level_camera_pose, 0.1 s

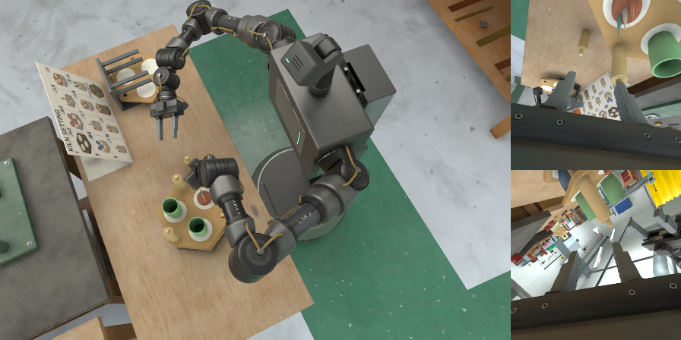R -328 1220 553, 5 15 -99, 93 -37 -1, 47. L -215 1186 410, -36 88 32, -66 0 -75, 58. Base. Camera 1495, -2 94 33, 100 2 0
R418805388505515401593463499047 L446797352464588532434500425058 B500500500

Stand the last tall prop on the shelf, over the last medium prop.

R417808398495502400589454495047 L440797366465589531433500426058
